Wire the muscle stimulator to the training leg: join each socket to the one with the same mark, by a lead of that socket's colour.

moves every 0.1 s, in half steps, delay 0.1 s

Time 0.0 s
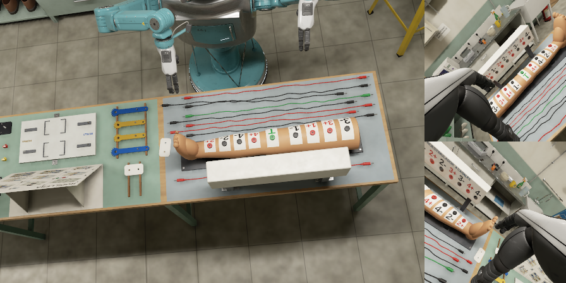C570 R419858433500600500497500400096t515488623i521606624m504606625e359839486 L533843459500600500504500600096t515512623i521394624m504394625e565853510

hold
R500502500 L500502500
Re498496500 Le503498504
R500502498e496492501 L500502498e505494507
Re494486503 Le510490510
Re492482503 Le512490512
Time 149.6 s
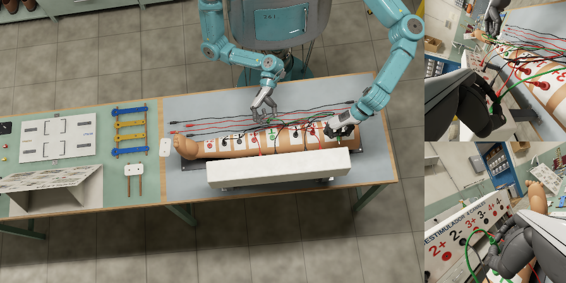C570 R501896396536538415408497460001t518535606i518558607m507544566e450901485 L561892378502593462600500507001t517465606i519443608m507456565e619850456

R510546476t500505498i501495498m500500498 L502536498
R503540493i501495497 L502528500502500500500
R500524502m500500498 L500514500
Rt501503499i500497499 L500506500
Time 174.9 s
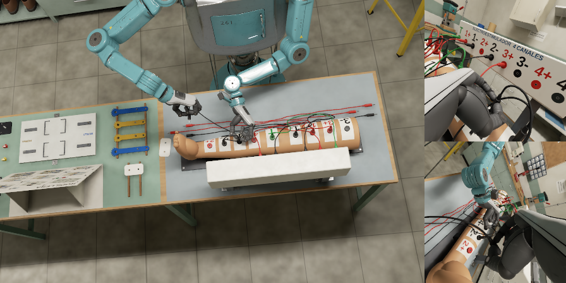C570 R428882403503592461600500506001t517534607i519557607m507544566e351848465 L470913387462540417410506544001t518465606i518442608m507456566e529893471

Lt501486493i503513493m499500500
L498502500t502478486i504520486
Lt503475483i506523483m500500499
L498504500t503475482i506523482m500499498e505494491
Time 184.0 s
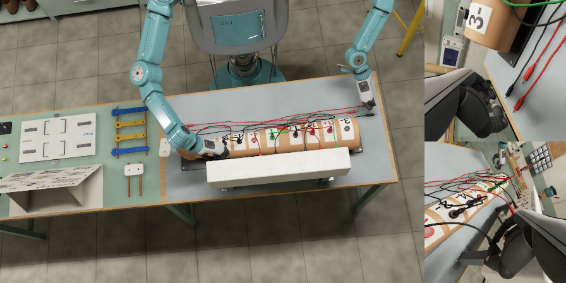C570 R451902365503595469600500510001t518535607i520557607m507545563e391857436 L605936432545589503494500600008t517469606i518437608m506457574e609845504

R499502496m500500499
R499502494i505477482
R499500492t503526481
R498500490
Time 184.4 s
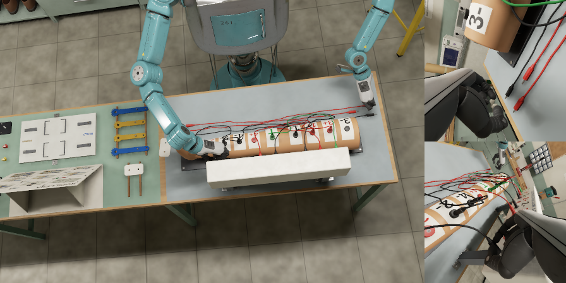C570 R451902365503595469599500510001t518535607i519557607m507545563e392857436 L605936432545589503494500600008t517469606i518437608m506457574e609845504

R498500486
R495500483
R494500479
R494500477
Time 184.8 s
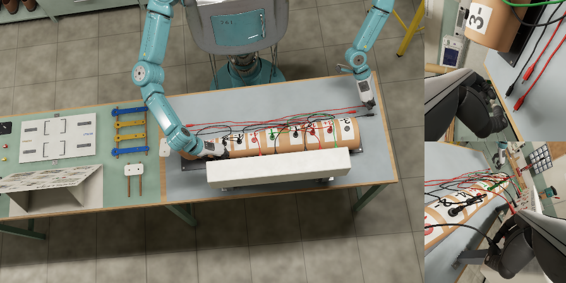C570 R451902363503595470599500510000t519536607i519557608m507545563e394856434 L605936432545589503494500600008t517469606i518437608m506457574e609845504

R494500477
R495498481t501523483m500500499
R495498481
hold
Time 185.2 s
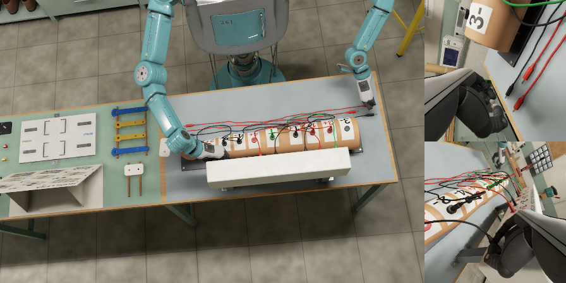C570 R451902362503595470599500511000t520537606i519557608m507545563e396856434 L605936432545589502494500600008t517469606i518437608m506457574e609845504

hold
R498498490t500518488i504481487
R499500496t500507497i501493497
R500500498t500499500i500501500
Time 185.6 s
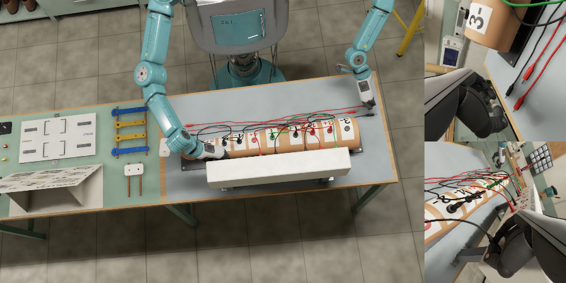C570 R451902362503595470599500511000t521537606i519557608m507545562e396856434 L605936432545589503494500600008t517469606i518437608m506457574e609845504

hold
Rt500498500i500502500
R500502498t500497500i500502500
R500492502t499494500i499506499m500500502
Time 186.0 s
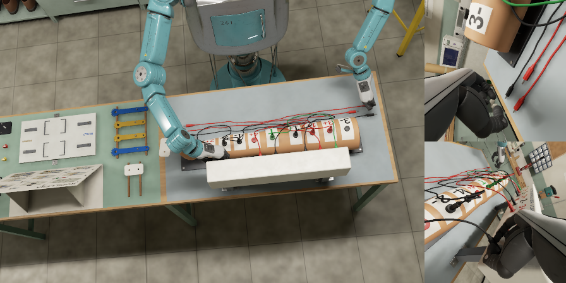C570 R451902361503595469599500510002t521535606i519560609m507545562e395856434 L605936432545589503494500600008t517469606i518437608m506457574e609845504

R499480504t498491501i499507499m500500503
R499464508t497495501i499505500m500499508
R499458516500502500500m500500506
R499464541500512500500m500500506e448494517
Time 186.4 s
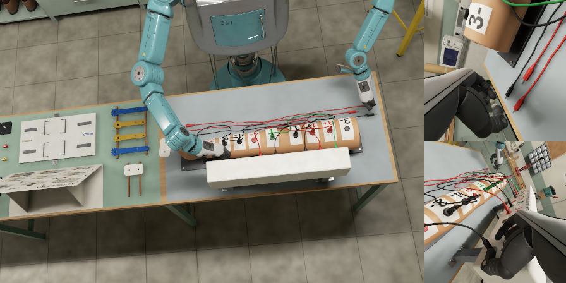C570 R451895363503595469600500509012t518528607i518566608m507544569e392855434 L605936432545589503494500600008t517469606i518437608m506457574e609845504

R497478563500524502500i500499500m500500505
R498494578498532502500
R499506577496536503500t500502500i500497500
R499514575496536501500t500505498i501495498
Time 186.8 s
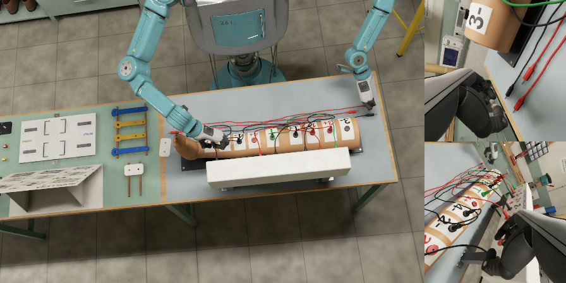C570 R450893378494594467599502488011t518528607i518565608m507544574e377856442 L605936432545589503494500600008t517469606i518437608m506457574e608845504

R495516572498536500500t500502500i500498500
R486518568498536500500t500504498i501495498m500500499
R481520562498538500500t500499501i500501501m499500500
R474522559498538502500
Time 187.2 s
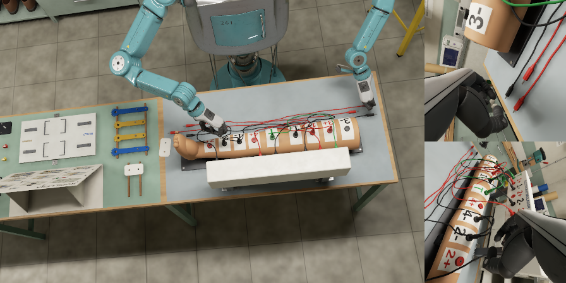C570 R447896391486594468594502465005t518532605i518561607m507544573e371859448 L605936432545589503494500600008t517469606i518437608m506457574e609845504

R467524557498538502500m500500501
R462528551496536503500
R457530546496536503500
R455532543498538502500
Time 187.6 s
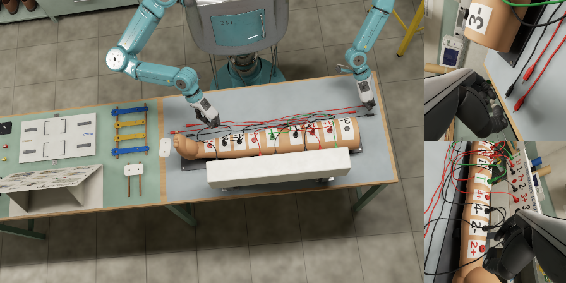C570 R440902403476593471581502441008t518530607i518563608m506544574e365863456 L605936432545589503494500600008t517469606i518437608m506457574e609845504

R454536539498538502500
R456540536496536503500
R457542532496536503500
R458546528498538502500
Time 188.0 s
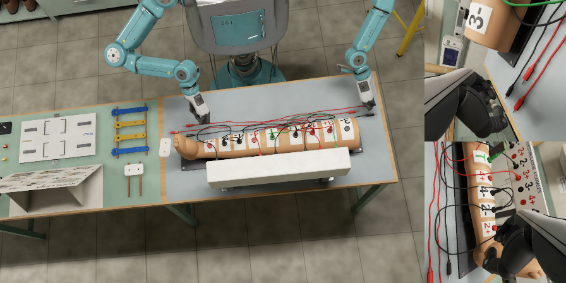C570 R428911412466591478559502419008t518530607i518563608m506544574e361868466 L605936432545589503494500600008t517469606i518437608m506457574e609845504

R459550523499538504500
R463554521497536505500
R466556516497536505500
R470560513498536502500
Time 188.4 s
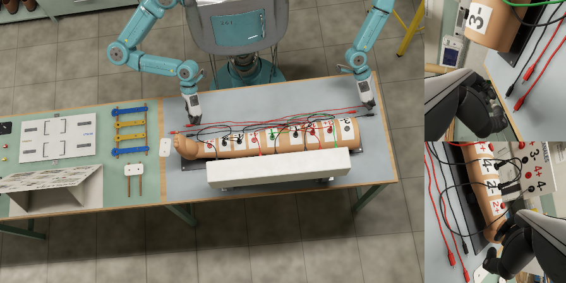C570 R421920416460590485537501407008t518530607i518563608m506544574e362872470 L605936432545589503494500600008t517469606i518437608m506457574e609845504

R473560511498536502500e520528511
R479560508499536504500
R485554505497534505500
R492534503498520502500
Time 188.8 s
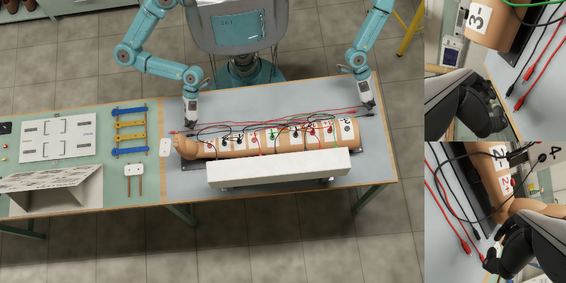C570 R415933418455589496511501401008t518530607i518563608m506544574e366879473 L605936432545589503494500600008t517469606i518437608m506457574e609845504

R496510501
R498500500500502500500
hold
hold
